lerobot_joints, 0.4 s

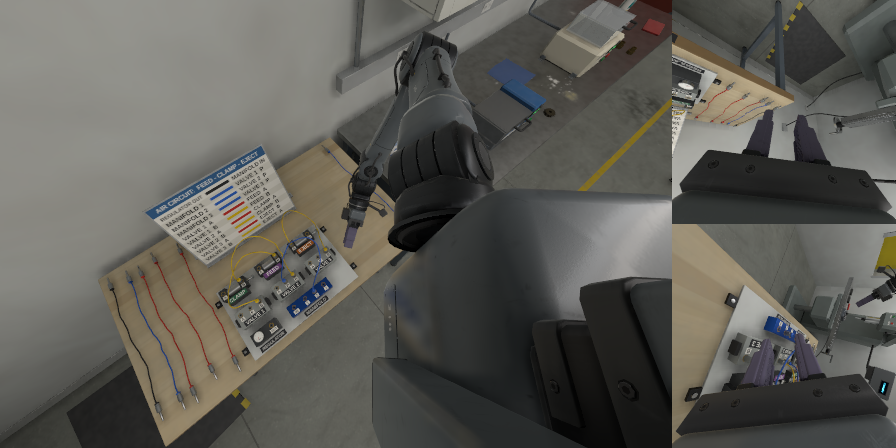R joints -47 78 -28 102 -7 34 88, 135 -328 164, 20 79 -57, -6 60 80, 31. L joints -48 27 -8 130 10 -38 7, 301 277 215, 68 -1 -73, 19 97 16, 31. Torso joints 738. Base. Head -87 67. Camera 163 -58 966, 2 -39 -92, -100 -5 0
{"right_j1.pos": -47.1, "right_j2.pos": 78.3, "right_j3.pos": -27.7, "right_j4.pos": 102.5, "right_j5.pos": -6.6, "right_j6.pos": 34.3, "right_j7.pos": 88.1, "right_grip.pos": 34, "left_j1.pos": -48.2, "left_j2.pos": 27.1, "left_j3.pos": -7.8, "left_j4.pos": 129.6, "left_j5.pos": 10.0, "left_j6.pos": -37.6, "left_j7.pos": 6.6, "left_grip.pos": 33, "t1.pos": 737.8, "forward.pos": 0.0, "left.pos": 0.0, "turn_left.pos": 0.0, "pan.pos": -87.0, "tilt.pos": 67.2}

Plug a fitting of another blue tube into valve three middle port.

{"right_j1.pos": -35.9, "right_j2.pos": 76.5, "right_j3.pos": -34.3, "right_j4.pos": 83.9, "right_j5.pos": -30.8, "right_j6.pos": 45.8, "right_j7.pos": 96.7, "right_grip.pos": 34, "left_j1.pos": -48.2, "left_j2.pos": 27.1, "left_j3.pos": -7.8, "left_j4.pos": 129.6, "left_j5.pos": 10.1, "left_j6.pos": -37.6, "left_j7.pos": 6.5, "left_grip.pos": 33, "t1.pos": 737.8, "forward.pos": 0.1, "left.pos": -0.1, "turn_left.pos": 0.0, "pan.pos": -87.0, "tilt.pos": 67.2}
